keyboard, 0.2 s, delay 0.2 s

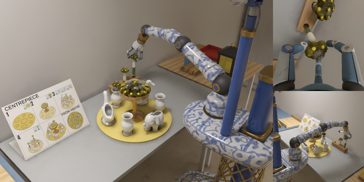R -8 911 1902, -32 90 28, -67 -43 61, 49, tips 0 -32 146, 29 16 147, -28 16 146. Base. Camera 1130, 1 53 85, 100 -1 0

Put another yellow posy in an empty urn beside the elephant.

> d1 r10 s3 q1 x15
